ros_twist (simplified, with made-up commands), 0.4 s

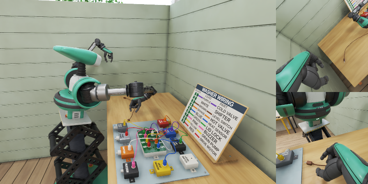R 391 -187 63, -54 -41 -73, -61 79 1, 15, tips 15 26 124, 15 68 125, 6 43 74, -10 40 66, -22 40 59. L 423 387 380, 0 -1 -100, -85 52 0, 16, tips 15 -25 124, 16 -68 125, 7 -43 74, -10 -40 65, -21 -39 60. Base. Camera -155 -1183 594, 48 82 -32, 86 -51 0

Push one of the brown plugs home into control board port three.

right_twist: {linear: {x: -0.018, y: -0.009, z: -0.032}, angular: {x: -0.06, y: 0.07, z: 0.05}}
right_gripper: {position: 0.015}
right_thumb: {thumb_x: 0.000, thumb_y: 0.000, thumb_z: 0.000}
right_index: {index_x: 0.000, index_y: 0.000, index_z: 0.000}
right_middle: {middle_x: 0.000, middle_y: 0.000, middle_z: 0.000}
right_ring: {ring_x: 0.000, ring_y: 0.000, ring_z: 0.000}
right_little: {little_x: 0.000, little_y: 0.000, little_z: 0.000}
left_twist: {linear: {x: 0.000, y: 0.000, z: 0.000}, angular: {x: 0.00, y: 0.00, z: 0.00}}
left_gripper: {position: 0.015}
left_thumb: {thumb_x: 0.000, thumb_y: 0.000, thumb_z: 0.000}
left_index: {index_x: 0.000, index_y: 0.000, index_z: 0.000}
left_middle: {middle_x: 0.000, middle_y: 0.000, middle_z: 0.000}
left_ring: {ring_x: 0.000, ring_y: 0.000, ring_z: 0.000}
left_little: {little_x: 0.000, little_y: 0.000, little_z: 0.000}
cmd_vel: {linear: {x: 0.000, y: 0.000}, angular: {z: 0.000}}
